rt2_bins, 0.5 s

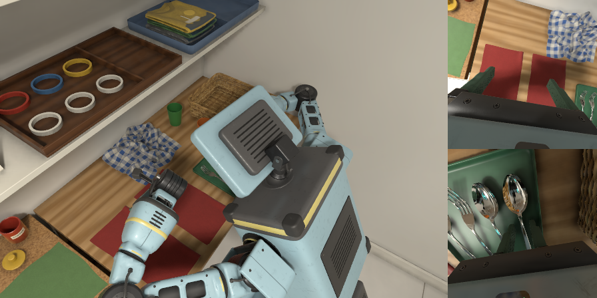R 406 -257 824, 0 0 -100, 0 -100 0, 30. L 481 227 1003, 56 0 -83, 0 -100 0, 110. Base. Camera 11 573 1867, 33 -58 -74, -83 -56 7

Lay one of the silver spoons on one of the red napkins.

0 127 128 121 128 128 128 186 128 128 128 128 128 128 0 128 128 128
